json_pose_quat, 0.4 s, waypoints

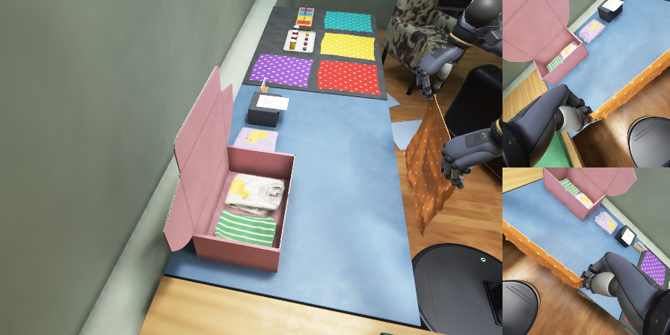R 455 -190 1074, -31 5 -95, 94 13 -31, 0, tips 16 48 124, 22 57 127, 2 49 126, -13 47 122, -27 49 110. L 455 114 1074, -32 -5 -95, -94 14 31, 0, tips 14 -44 124, 22 -50 126, 5 -47 125, -13 -47 121, -27 -49 109. Base. Camera 812 648 1588, 14 -66 -73, -98 -19 -1
{"right": {"position": [0.455, -0.190, 1.074], "rotation": [0.137, -0.654, -0.739, 0.085], "gripper": 0.000, "thumb": [0.016, 0.048, 0.124], "index": [0.022, 0.057, 0.127], "middle": [0.002, 0.049, 0.126], "ring": [-0.013, 0.047, 0.122], "little": [-0.027, 0.049, 0.110]}, "left": {"position": [0.455, 0.114, 1.074], "rotation": [0.136, 0.651, -0.742, -0.089], "gripper": 0.000, "thumb": [0.014, -0.044, 0.124], "index": [0.022, -0.050, 0.126], "middle": [0.005, -0.047, 0.125], "ring": [-0.013, -0.047, 0.121], "little": [-0.027, -0.049, 0.109]}, "base": [0.000, 0.000, 0.000]}

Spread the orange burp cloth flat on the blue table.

{"right": {"position": [0.436, -0.190, 1.035], "rotation": [0.140, -0.649, -0.737, 0.125], "thumb": [0.021, 0.087, 0.101], "index": [0.018, 0.029, 0.114], "middle": [0.005, 0.038, 0.120], "little": [-0.027, 0.050, 0.110]}, "left": {"position": [0.436, 0.114, 1.035], "rotation": [0.138, 0.646, -0.740, -0.127], "thumb": [0.021, -0.082, 0.102], "index": [0.018, -0.027, 0.114], "middle": [0.006, -0.036, 0.119], "ring": [-0.012, -0.047, 0.121], "little": [-0.027, -0.050, 0.109]}}
